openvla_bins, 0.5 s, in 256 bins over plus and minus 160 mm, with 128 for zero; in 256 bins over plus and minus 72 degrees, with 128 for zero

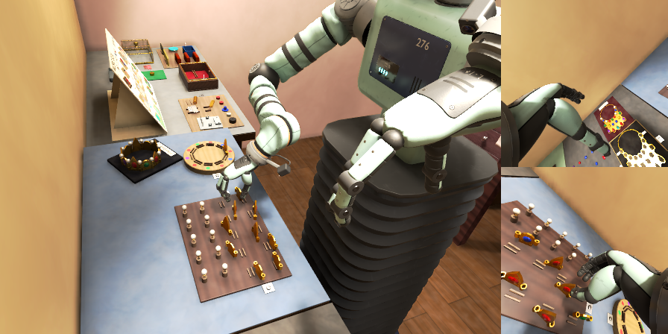R -38 71 858, -6 80 60, -99 4 -15, 22, tips 13 22 105, 20 57 106, 5 57 105. L 117 23 292, -6 79 61, 94 -17 31, 81, tips 13 10 103, 18 -89 104, 3 -90 105. Base. Camera 651, 6 -79 -61

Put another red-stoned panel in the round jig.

126 144 141 128 127 127 24 128 135 127 128 120 127 128 123 128 128 128 128 128 128 128 255 128 128 128 128 128 128 128 128 128 128 128 128
